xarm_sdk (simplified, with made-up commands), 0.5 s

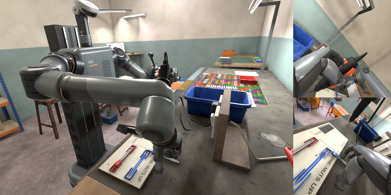R 635 -331 17, 2 -6 -100, 1 100 -6, 36, tips 17 11 113, 27 82 114, 6 44 75, -13 40 67. L 553 -99 221, 14 -99 -2, -99 -14 -1, 40, tips 16 -18 124, 26 -75 124, 6 -75 125, -13 -39 59. Base. Camera 751 -664 370, -42 83 -37, 90 43 -5
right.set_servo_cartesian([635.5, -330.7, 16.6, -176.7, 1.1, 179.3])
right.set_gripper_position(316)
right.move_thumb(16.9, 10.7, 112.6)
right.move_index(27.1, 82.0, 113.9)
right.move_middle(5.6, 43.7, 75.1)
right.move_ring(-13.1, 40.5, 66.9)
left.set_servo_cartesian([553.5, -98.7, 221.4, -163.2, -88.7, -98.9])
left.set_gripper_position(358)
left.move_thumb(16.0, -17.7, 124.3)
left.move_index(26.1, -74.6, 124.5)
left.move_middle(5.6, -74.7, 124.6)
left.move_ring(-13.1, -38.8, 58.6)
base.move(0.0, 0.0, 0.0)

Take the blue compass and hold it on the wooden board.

right.set_servo_cartesian([635.1, -330.6, 17.0, -176.7, 1.1, 179.3])
right.set_gripper_position(314)
right.move_thumb(17.0, 10.5, 112.7)
right.move_index(27.0, 81.8, 113.6)
right.move_middle(5.6, 44.2, 74.3)
right.move_ring(-13.2, 40.4, 67.0)
left.set_servo_cartesian([552.8, -98.6, 222.7, -156.4, -88.7, -105.6])
left.set_gripper_position(223)
left.move_thumb(19.2, -36.3, 121.0)
left.move_index(25.1, -64.9, 122.9)
left.move_middle(5.6, -66.8, 122.6)
left.move_ring(-13.4, -39.5, 58.2)
base.move(0.1, 0.0, 0.0)
